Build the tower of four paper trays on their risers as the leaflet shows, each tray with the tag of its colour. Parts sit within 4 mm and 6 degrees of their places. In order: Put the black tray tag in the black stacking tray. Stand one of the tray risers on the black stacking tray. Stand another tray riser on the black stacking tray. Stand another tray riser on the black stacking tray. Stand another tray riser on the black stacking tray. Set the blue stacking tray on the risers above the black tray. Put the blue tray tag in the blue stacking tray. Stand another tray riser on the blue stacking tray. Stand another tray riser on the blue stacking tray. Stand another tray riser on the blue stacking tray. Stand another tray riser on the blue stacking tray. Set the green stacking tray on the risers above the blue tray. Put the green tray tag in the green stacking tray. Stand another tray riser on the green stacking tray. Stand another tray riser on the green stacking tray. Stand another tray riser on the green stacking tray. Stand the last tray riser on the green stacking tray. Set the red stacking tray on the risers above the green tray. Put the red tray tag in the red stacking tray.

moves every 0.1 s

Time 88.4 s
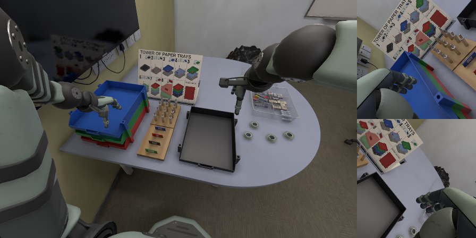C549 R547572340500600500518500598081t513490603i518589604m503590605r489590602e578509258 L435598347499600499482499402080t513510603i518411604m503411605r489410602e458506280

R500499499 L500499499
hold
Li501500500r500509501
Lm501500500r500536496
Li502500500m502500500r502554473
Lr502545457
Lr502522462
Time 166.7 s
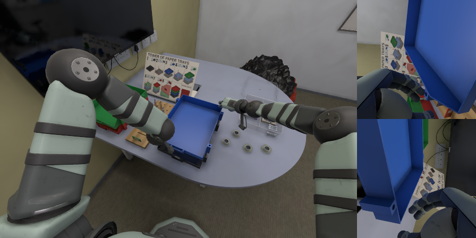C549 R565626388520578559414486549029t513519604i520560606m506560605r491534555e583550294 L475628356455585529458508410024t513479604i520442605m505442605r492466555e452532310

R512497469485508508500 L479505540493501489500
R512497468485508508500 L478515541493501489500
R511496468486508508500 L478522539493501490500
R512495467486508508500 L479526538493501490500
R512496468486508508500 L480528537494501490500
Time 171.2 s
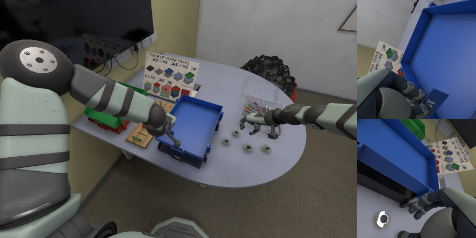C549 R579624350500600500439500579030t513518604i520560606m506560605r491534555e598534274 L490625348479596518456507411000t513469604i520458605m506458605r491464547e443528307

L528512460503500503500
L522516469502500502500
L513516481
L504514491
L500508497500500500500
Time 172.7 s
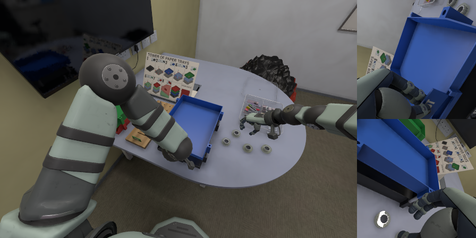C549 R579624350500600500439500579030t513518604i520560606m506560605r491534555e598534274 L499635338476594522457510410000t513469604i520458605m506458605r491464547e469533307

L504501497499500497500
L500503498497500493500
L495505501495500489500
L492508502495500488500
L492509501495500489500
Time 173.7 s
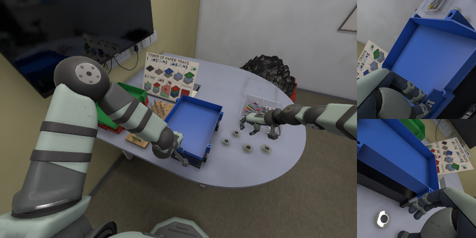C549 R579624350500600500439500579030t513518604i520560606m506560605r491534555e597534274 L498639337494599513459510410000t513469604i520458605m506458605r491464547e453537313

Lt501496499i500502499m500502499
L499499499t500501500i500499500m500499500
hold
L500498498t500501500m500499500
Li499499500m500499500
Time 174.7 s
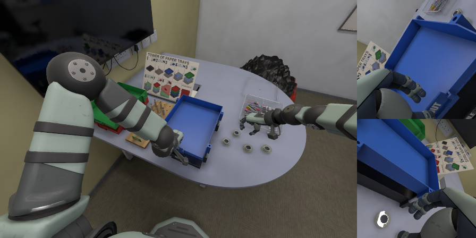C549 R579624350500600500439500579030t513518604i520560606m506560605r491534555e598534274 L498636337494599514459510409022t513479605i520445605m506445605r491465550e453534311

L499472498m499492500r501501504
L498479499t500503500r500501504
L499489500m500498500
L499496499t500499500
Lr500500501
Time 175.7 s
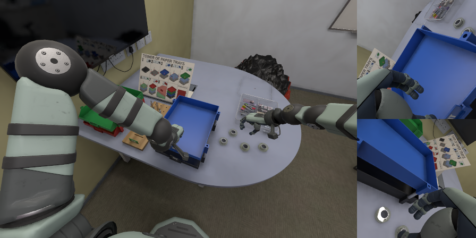C549 R579624351500600500439500579030t513518604i520560606m506560605r491534555e597534276 L498627338494599514459510410036t513485605i520437605m505436605r491466556e448528307

B522519443
B524521438
L499500500 B522519441
B518515452
B512510469
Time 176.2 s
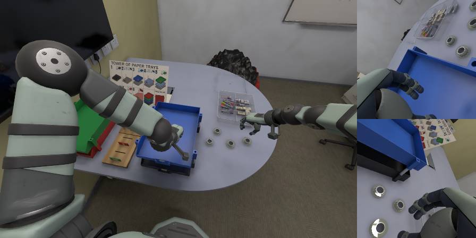C549 R579624350500600500439500579030t513518604i520560606m506560605r491534555e598534274 L498627337494599513459510409036t513485605i520437605m505436605r491466556e449528305

B505504487
hold
hold
hold
hold
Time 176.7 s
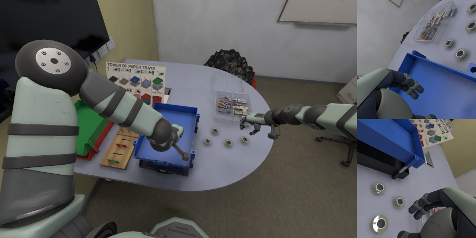C549 R579624350500600500439500579030t513518604i520560606m506560605r491534555e598534275 L498627338494599514459510409036t513485605i520437605m505436605r491466556e449528308

L497500502
L487500511499498499500
L475500521499497499500
L465500530499495499500
L459500535498494499500
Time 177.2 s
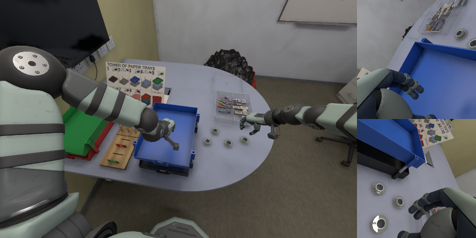C549 R579624350500600500439500579030t513518604i520560606m506560605r491534555e598534274 L487628347494599511464508407036t513485605i520437605m505436605r491466556e437530308

L458500538498494498500
L458501538498495498500
L458501538498494499500
L458500538498494499500e474515497
L459500537499494498500
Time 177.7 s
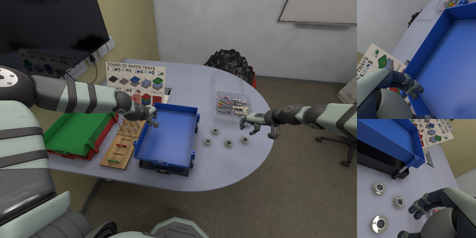C549 R579624350500600500439500579030t513518604i520560606m506560605r491534555e598534274 L465628368496600506474505404036t513485605i520437605m505436605r491466556e419537305

L459501537499494498500
L459501537498494499500
L459503537498494499500
L459505537498494499500
L460510536498494499500
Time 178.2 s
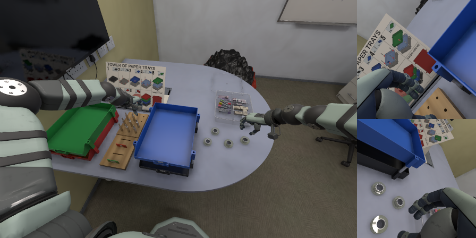C549 R579624350500600500439500579030t513518604i520560606m506560605r491534555e598534274 L444631388498600502485502401036t513485605i520437605m505436605r491466556e415544307

L462516534499495499500
L465522531499495499500
L473527523499496499500
L483528515
L492523507501499500500
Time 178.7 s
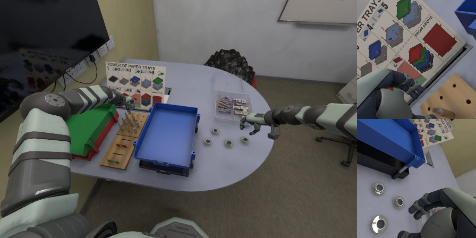C549 R579624350500600500439500579030t513518604i520560606m506560605r491534555e598533274 L430644400500600499491499400036t513485605i520437605m505436605r491466556e419558314

L497515502501499500500
L500507499
hold
hold
hold
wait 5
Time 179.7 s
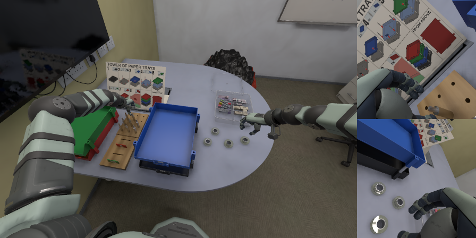C549 R579624350500600500439500579030t513518604i520560606m506560605r491534555e598534274 L430647401500600500492500400036t513485605i520437605m505436605r491466556e420562315

L498507497t500496500i500504500m500504500
L497515496500499500500t500495500i500505500m500505500
L497518497t500495500i500505500m500505500
L500515498t500495500i500506500m500505500
L500513499t500496500i500506500m500505500
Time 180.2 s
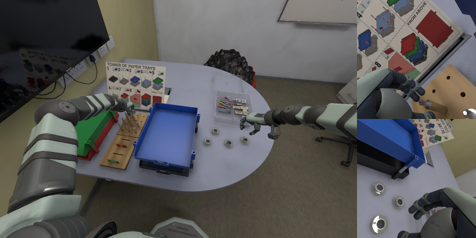C549 R579624350500600500439500579030t513518604i520560606m506560605r491534555e598534274 L429654400500600500493500400025t513480605i520442606m505442605r491466556e420566315

L501510499t500496500i500506500m500505500
L501506498t500495500i500506500m500505500
L500502499i500506500m500505500
Lt500495500i500505500m500505500
L500500498t500495500m500505500
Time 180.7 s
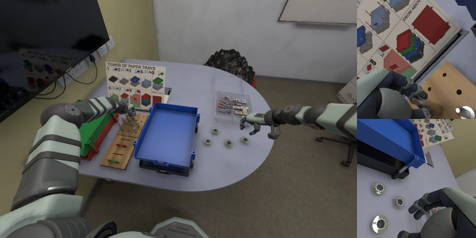C549 R579624350500600500439500579030t513518604i520560606m506560605r491534555e598533274 L428657400500600500493500400011t513474605i520451606m505450606r491466556e421569316

L501500498t500498500m500501500
L500498498t500496499i499504499m500501499r500500499
L501484498t500492497i499506498m500503498r500500497
L502466498500501500500t501490497i499507498m500504498
L506451498t501489496i499508497m500505498e494471493
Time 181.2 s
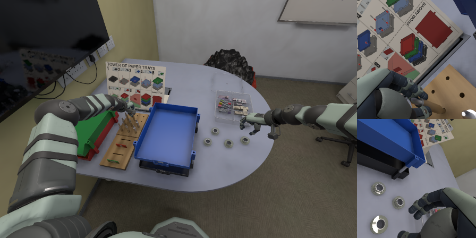C549 R579624350500600500439500579030t513518604i520560606m506560605r491534555e598533274 L429651400500600500492500400007t512472604i520452606m505452605r491466553e420564315

L510445496500502500500r500500498
L517444495500503500500t502490497r500500498
L523447494500504500500r500500498
L532453493500506500500i498506498r500500498
L539459492500508500500
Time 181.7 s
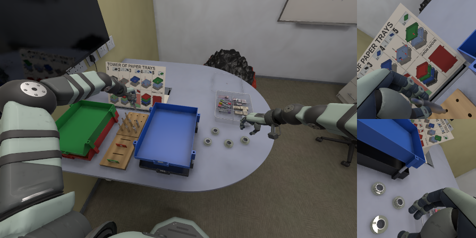C549 R579624350500600500439500579030t513518604i520560606m506560605r491534555e598533274 L437626399500600500487500401006t512472604i521453605m506453605r491466551e419546310

L546466491500509500500t503490497r500499498
L550474490500510500500
L553483489499510500500
L555489489499510500500r500499498
L556495488500511500500e524498507
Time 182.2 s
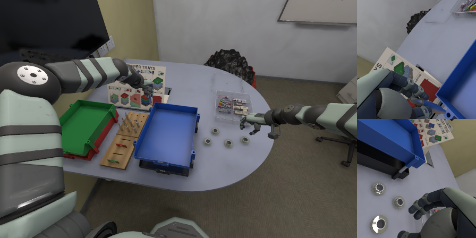C549 R579624350500600500439500579030t513518604i520560606m506560605r491534555e598533274 L465612394500600499469500405006t513472604i521453606m506453605r491465548e429537310

L557499488501511500500e525501508
L556502489500511500500e528504509
L556503489500511500500
L556503489500511499500
L556503488500511499500
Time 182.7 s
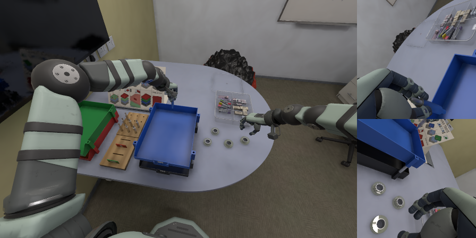C549 R579624350500600500439500579030t513518604i520560606m506560605r491534555e598534274 L496613388500600500450500413006t513472604i521453606m506453605r491465547e443538313

L555503489500510500500
L553503489501510500500
L548503490501509500500
L539502492500508500500
L527502494500506499500
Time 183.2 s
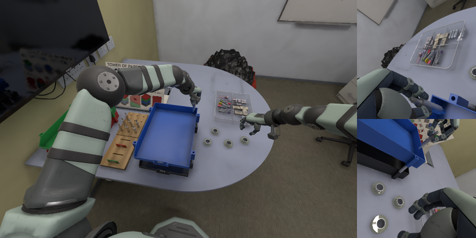C549 R579624350500600500439500579030t513518604i520560606m506560605r491534555e597534274 L520615384500600500437500422006t513472604i521453606m506453605r491465547e461542315

L516501496500504499500
L506500497i498508497m499503499r500499500
hold
L499499499
L499499499
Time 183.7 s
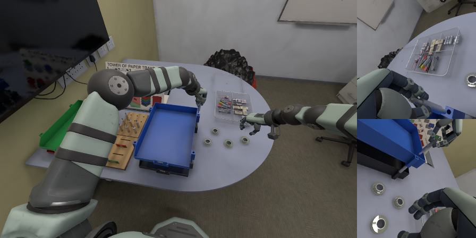C549 R579624350500600500439500579030t513518604i520560606m506560605r491534555e598534274 L527616383500600500433500426006t513472604i521453606m505453605r491464547e464544315

hold
hold
L497499499t503489497
Li497509497
L497500499t503488497
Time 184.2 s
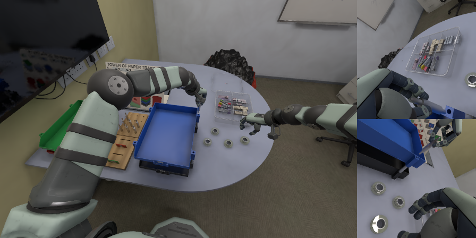C549 R579624350500600500439500579030t513518604i520560606m506560605r491534555e598534274 L527616383500600500433500426006t513472604i520453606m505454605r491464547e464544315

hold
Li498510496
hold
L499501498501500499500t502490497i498509497
L500504498501500496500t502491497i498508497
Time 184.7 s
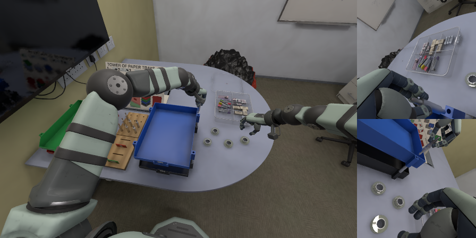C549 R579624350500600500439500579030t513518604i520560606m506560605r491534555e597534274 L527616383501600501433501426006t513471605i520452606m504453605r491464547e463544315

L500506498500500495500m501502499
L499505499
L499505499
L499506499m500501500
L499508499t502491497
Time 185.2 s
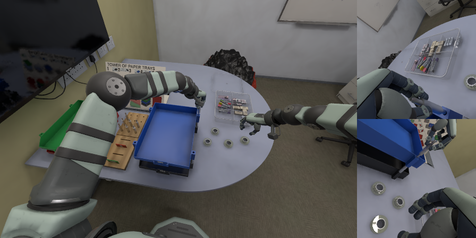C549 R579624350500600500439500579030t513518604i520560606m506560605r491534555e598534274 L527620383505600500433503426006t513472605i520453606m505453605r491464547e462546316

L498512499
L498512499
L498508498
L499503499t502490497m500502499
L499501499
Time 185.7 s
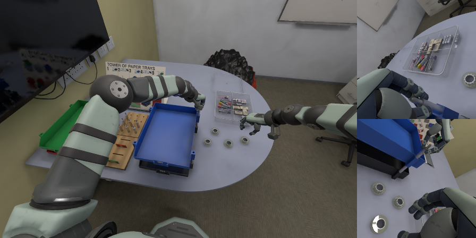C549 R579624350500600500439500579030t513518604i520560606m506560605r491534555e598534274 L527624383505600500433504426006t513472604i520453606m505453605r491464547e462549317

hold
Li498509496
R499499499
Lt501495499i499504499m500501500
L499499498t501500500i500500501m500500501
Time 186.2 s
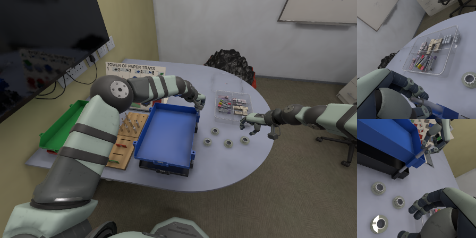C549 R579624350500600500439500579030t513518604i520560606m506560605r491534555e598534274 L527625383505600500433504426006t513472604i521453606m505453605r491464547e462549317

L499498498t500501500i500499500m500499500
hold
Lt500501499i499499499m500499499
Lt500501500m500498500
Lt500505500i500495500m500494500
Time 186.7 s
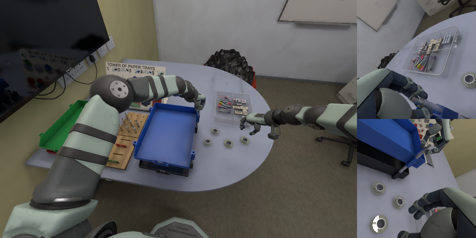C549 R579624350500600500439500579030t513518604i520560606m506560605r491534555e598533274 L527624383505600500433503426011t513475604i520450606m505451605r491464547e462549317

Lt500508500i500490499m500490500r500501504
L498490499t500510500i500488500m500488500r500502505
L498475499t500509500i500489500m500489500r500502506
L494463499501499500500t500505500i500494500r500501504e495485495
L486460500500497500500t500501500r500501503
